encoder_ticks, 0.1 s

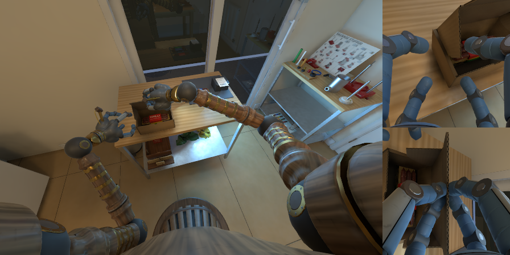R joints 34 57 -80 121 41 -59 99, 673 147 261, 50 70 -52, 87 -44 24, 2, tips 0 -10 179, 13 1 178, 1 11 178, -11 -1 178. L joints 62 -4 -36 136 38 -84 112, 629 299 164, 82 -30 -48, 17 -68 72, 76, tips 0 49 179, 47 0 179, 0 -47 178, -47 0 178. Torso joints 321. Base. Camera 107 -10 757, 58 -8 -81, -13 -99 0
2436,2696,1134,3422,2510,1372,3178,2,0,-10,179,13,1,178,1,11,178,-11,-1,178,2751,2002,1639,3599,2479,1088,3317,76,0,49,179,47,0,179,0,-47,178,-47,0,178,321,0,0,2048

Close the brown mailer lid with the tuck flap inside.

2447,2680,1118,3434,2469,1385,3168,0,0,6,169,-6,-5,166,-3,-12,163,11,1,164,2743,2117,1637,3548,2532,1030,3402,106,0,64,179,64,0,179,0,-64,178,-64,0,178,321,0,0,2048
